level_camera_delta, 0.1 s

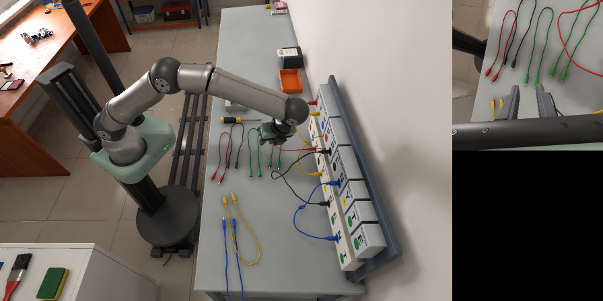R 75 687 568, -29 91 31, 94 21 27, 25. Base. Camera 1710, -8 79 61, 99 10 0

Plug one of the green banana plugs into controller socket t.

R493506508498472497500 B500500500
